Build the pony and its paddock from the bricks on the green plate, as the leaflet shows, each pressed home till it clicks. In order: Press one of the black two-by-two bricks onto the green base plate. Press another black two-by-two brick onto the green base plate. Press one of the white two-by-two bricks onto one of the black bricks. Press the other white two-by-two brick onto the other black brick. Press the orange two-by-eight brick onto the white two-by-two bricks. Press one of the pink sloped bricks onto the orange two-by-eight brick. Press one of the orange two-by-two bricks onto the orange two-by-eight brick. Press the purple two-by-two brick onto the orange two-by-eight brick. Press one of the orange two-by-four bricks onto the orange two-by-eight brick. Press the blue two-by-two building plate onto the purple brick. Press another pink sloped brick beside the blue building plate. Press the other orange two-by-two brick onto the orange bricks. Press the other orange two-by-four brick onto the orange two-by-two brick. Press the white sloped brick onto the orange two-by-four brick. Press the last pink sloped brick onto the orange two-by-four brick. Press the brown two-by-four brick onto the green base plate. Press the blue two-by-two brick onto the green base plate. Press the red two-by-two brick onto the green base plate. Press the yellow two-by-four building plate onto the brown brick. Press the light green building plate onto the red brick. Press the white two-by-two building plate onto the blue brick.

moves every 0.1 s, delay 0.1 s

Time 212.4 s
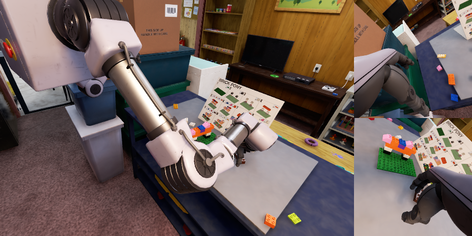C533 R571634382501600500508500600058t514510624i524583625m505583625r489540565l473538560e509568309 L436573513500600500434500425096t515512623i526395624m505394625r484394622l460398603e398588453

R516511451500513500500
R516511451500513500500
R516511450500513500500
R516511450500513500500
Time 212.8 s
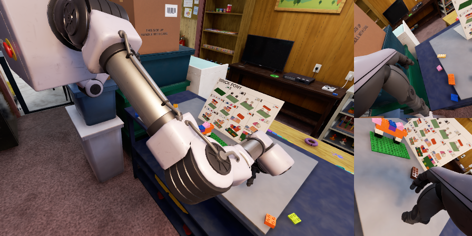C533 R578638362501600500526499596058t514510624i524583625m505583625r489540565l473538560e511557299 L436573513500600500434500425096t515512623i526395624m505394625r484394622l460398603e398588453

R516511450500513500500
R516510452499513500500
R514509460499510500500
R511507467500508500500
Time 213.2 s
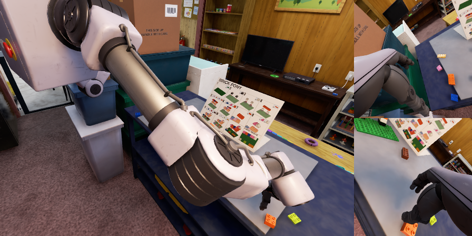C533 R586643341500600500544499590058t514510624i524583625m505583625r489540565l473538560e512551296 L436573513500600500434500425096t515512623i526395624m505394625r484394622l460398603e398588453

R507505477500506500500
R505503485499504500500
R503502493
hold
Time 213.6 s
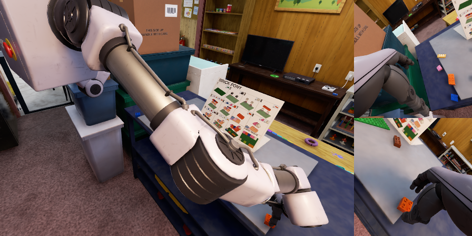C533 R590645330500600500553500585058t514510624i524583625m505583625r489540565l473538560e513551297 L436573513500600500434500425096t515512623i526395624m505394625r484394622l460398603e398588453

R500500500500500500500
hold
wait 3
R500505500500501500500t501503500i500496500m500496500
R500511500t501505500i500495500m500495500
